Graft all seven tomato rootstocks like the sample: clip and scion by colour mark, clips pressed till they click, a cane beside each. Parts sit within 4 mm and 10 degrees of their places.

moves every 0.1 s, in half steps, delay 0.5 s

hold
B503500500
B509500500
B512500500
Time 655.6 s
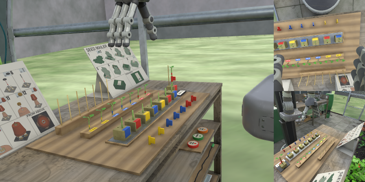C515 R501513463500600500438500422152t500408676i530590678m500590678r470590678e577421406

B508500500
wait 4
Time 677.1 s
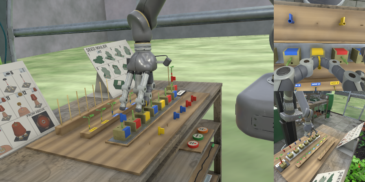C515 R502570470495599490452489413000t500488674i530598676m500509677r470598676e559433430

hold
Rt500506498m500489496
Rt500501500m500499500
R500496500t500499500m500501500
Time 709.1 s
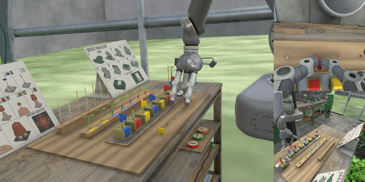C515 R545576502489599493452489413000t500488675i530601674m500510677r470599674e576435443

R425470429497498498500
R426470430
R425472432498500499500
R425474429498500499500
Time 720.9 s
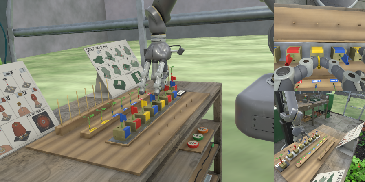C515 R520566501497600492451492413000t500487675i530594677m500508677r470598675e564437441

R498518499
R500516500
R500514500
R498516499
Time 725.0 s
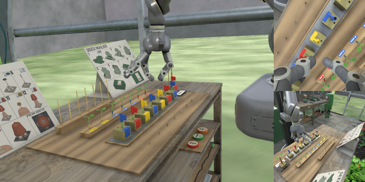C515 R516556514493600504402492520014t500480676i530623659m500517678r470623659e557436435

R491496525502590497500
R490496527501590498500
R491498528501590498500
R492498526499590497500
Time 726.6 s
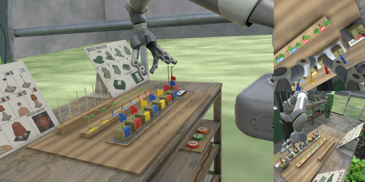C515 R509554537509599491597493521014t500480676i530623659m500517678r470623659e527473449

R491552535500518500500
R496542517
R499522504
hold
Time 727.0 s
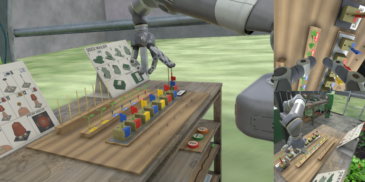C515 R506558546501599485592493461014t500480676i530623659m500517678r470623659e533487462

hold
R500500500502500501500
hold
hold
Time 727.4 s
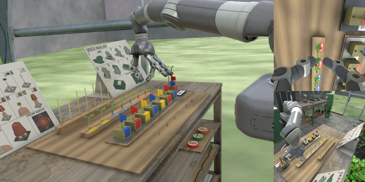C515 R505567551500599485588493453014t500480676i530623659m500517678r470623659e537496468

R499520502499500502500
R498538503
R498546503
R499540502
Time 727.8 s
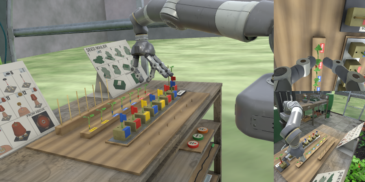C515 R505567551499599486588494453014t500480676i530623659m500517678r470623659e536495467

R501530498
R500518500
hold
R500502500
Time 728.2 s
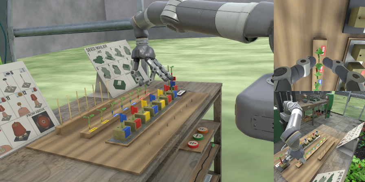C515 R505574552499599485588494453014t500480676i530623659m500517678r470623659e537499468

hold
hold
Rt500505500i500502498m500495500r500502498
hold
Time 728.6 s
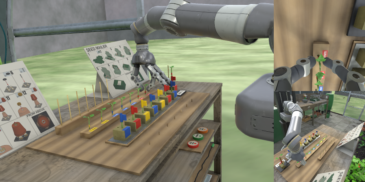C515 R505578552499599485588494453014t500480676i530623659m500517678r470623659e536501468

Rm500495500
Rt500505500m500495500
Rt500504500m500495500
Rt500502500m500498500
Rt500502499i500502498m500495498r500502498
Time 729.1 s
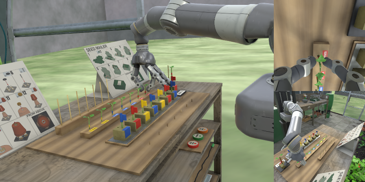C515 R505578552499599485588494453008t500483676i530622659m500514678r470622659e536501468

Rt500503498i500498502m500493496r500498502
Rt500505498i500496504m500492497r500496503
Ri500495504r500495504
Ri500496503r500496503
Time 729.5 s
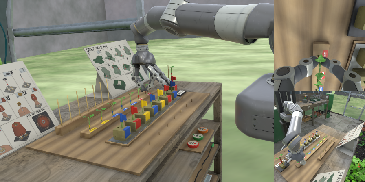C515 R505578552499599485588494453002t500486676i530622659m500512679r470622660e536501468

Ri500496503
R500498500i500495503r500501499
R500496500
R500492500i500496503r500502498
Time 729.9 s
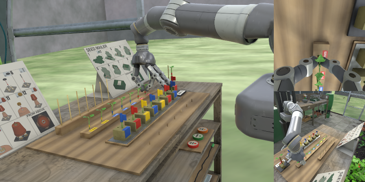C515 R505578552499599485588494453001t500486676i530617663m500511678r470615665e536501468

R502488501i500494504
R500488500
Ri500498501
Ri500499500
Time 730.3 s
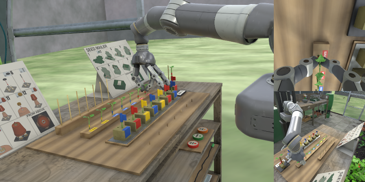C515 R505578552499599485588494453001t500486676i530612667m500511678r470611668e536501468

Ri500499500
hold
R501494498
R500482500
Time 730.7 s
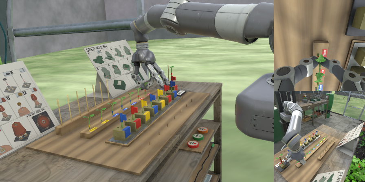C515 R505576552499599485588494453001t500486676i530607670m500511678r470608670e536500468

R506464492
R519448474501500498500
R529444457
R535452444502500497500e457422431
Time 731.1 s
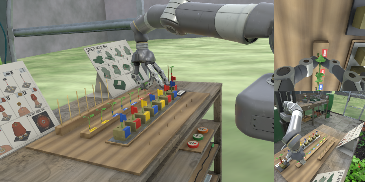C515 R505575551499599485588494453001t500487676i530606671m500511678r470608670e536499468

R540462440e462430427
R545464432501500496500
R552464424502500494500
R552468422
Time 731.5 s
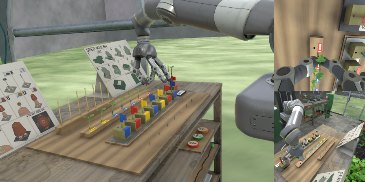C515 R509565545499599486588494453001t500487676i530606671m500511678r470608670e531487460

R549476427501500496500
R538490446
R522504467
R510508485
